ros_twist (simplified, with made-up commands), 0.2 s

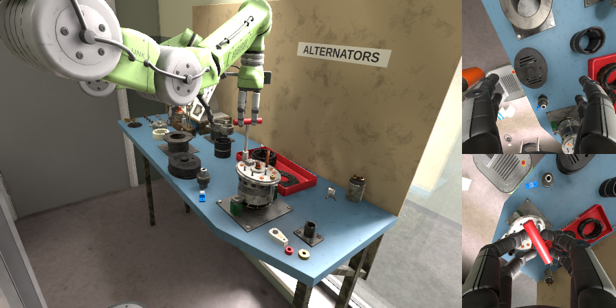R 526 -39 266, 0 0 -100, 67 75 1, 18, tips 18 -24 147, 18 10 144, -18 24 147, -18 -12 144. L 480 226 194, 0 0 -100, 94 -34 0, 126, tips 18 73 147, 18 -74 147, -18 -74 147, -18 74 147. Base. Camera 64 -592 500, 54 73 -43, 82 -58 4

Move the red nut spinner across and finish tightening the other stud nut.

right_twist: {linear: {x: -0.002, y: -0.003, z: 0.003}, angular: {x: 0.00, y: 0.00, z: -0.76}}
right_gripper: {position: 0.002}
right_thumb: {thumb_x: 0.002, thumb_y: 0.005, thumb_z: 0.000}
right_index: {index_x: 0.000, index_y: -0.013, index_z: -0.004}
right_middle: {middle_x: 0.000, middle_y: -0.010, middle_z: -0.002}
right_ring: {ring_x: 0.000, ring_y: 0.007, ring_z: -0.002}
left_twist: {linear: {x: 0.000, y: 0.000, z: 0.000}, angular: {x: 0.00, y: 0.00, z: 0.00}}
left_gripper: {position: 0.126}
left_thumb: {thumb_x: 0.000, thumb_y: 0.000, thumb_z: 0.000}
left_index: {index_x: 0.000, index_y: 0.000, index_z: 0.000}
left_middle: {middle_x: 0.000, middle_y: 0.000, middle_z: 0.000}
left_ring: {ring_x: 0.000, ring_y: 0.000, ring_z: 0.000}
cmd_vel: {linear: {x: 0.000, y: 0.000}, angular: {z: 0.00}}
